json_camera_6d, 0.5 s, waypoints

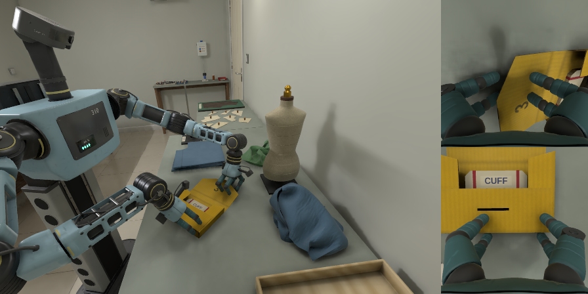R -120 251 686, 31 65 69, 79 23 -57, 80, tips 19 -48 131, 19 48 131, -19 48 131, -19 -48 131. L 37 193 849, -12 97 22, -60 11 -79, 40, tips 19 28 112, 19 -28 112, -19 -28 112, -19 28 112. Base. Camera 564, -6 -89 -45
{"right": {"position": [-0.120, 0.251, 0.686], "rotation": [0.531, -0.722, 0.445, 0.790, 0.232, -0.567], "gripper": 0.080, "thumb": [0.019, -0.048, 0.131], "index": [0.019, 0.048, 0.131], "middle": [-0.019, 0.048, 0.131], "ring": [-0.019, -0.048, 0.131]}, "left": {"position": [0.037, 0.193, 0.849], "rotation": [0.790, 0.232, -0.567, -0.600, 0.105, -0.793], "gripper": 0.040, "thumb": [0.019, 0.028, 0.112], "index": [0.019, -0.028, 0.112], "middle": [-0.019, -0.028, 0.112], "ring": [-0.019, 0.028, 0.112]}, "base": [0.000, 0.000, 0.000]}

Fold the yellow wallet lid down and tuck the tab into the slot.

{"right": {"position": [-0.119, 0.255, 0.688], "rotation": [0.533, -0.719, 0.447, 0.789, 0.231, -0.570], "gripper": 0.065, "thumb": [0.019, -0.045, 0.131], "index": [0.019, 0.046, 0.132], "middle": [-0.019, 0.048, 0.130], "ring": [-0.019, -0.049, 0.131]}, "left": {"position": [0.032, 0.194, 0.844], "rotation": [0.790, 0.235, -0.567, -0.603, 0.131, -0.787], "gripper": 0.038, "thumb": [0.019, 0.026, 0.111], "index": [0.019, -0.027, 0.111], "middle": [-0.019, -0.027, 0.111], "ring": [-0.019, 0.026, 0.111]}, "base": [0.000, 0.000, 0.000]}
